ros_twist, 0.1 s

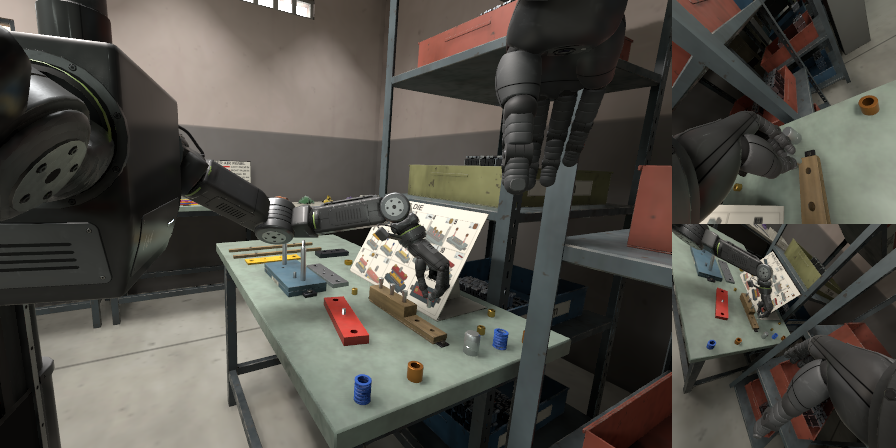R 422 -260 369, 0 0 -100, 70 71 0, 81, tips 13 -10 103, 18 89 104, 3 90 105, -11 90 102, -24 88 86. L 614 125 106, 1 0 -100, -61 79 0, 2, tips 13 -33 105, 20 -48 105, 5 -47 106, -8 -33 50, -18 -33 45. Base. Camera 229 -455 372, 27 95 -18, 96 -27 4

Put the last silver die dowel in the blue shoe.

right_twist: {linear: {x: 0.000, y: 0.000, z: 0.000}, angular: {x: 0.00, y: 0.00, z: 0.00}}
right_gripper: {position: 0.081}
right_thumb: {thumb_x: 0.000, thumb_y: 0.000, thumb_z: 0.000}
right_index: {index_x: 0.000, index_y: 0.000, index_z: 0.000}
right_middle: {middle_x: 0.000, middle_y: 0.000, middle_z: 0.000}
right_ring: {ring_x: 0.000, ring_y: 0.000, ring_z: 0.000}
right_little: {little_x: 0.000, little_y: 0.000, little_z: 0.000}
left_twist: {linear: {x: -0.086, y: -0.017, z: 0.000}, angular: {x: 0.01, y: -0.04, z: -0.69}}
left_gripper: {position: 0.000}
left_thumb: {thumb_x: 0.000, thumb_y: -0.010, thumb_z: 0.000}
left_index: {index_x: -0.001, index_y: 0.014, index_z: 0.003}
left_middle: {middle_x: -0.009, middle_y: 0.010, middle_z: -0.001}
left_ring: {ring_x: 0.000, ring_y: 0.000, ring_z: 0.000}
left_little: {little_x: 0.000, little_y: 0.000, little_z: 0.000}
cmd_vel: {linear: {x: 0.000, y: 0.000}, angular: {z: 0.00}}
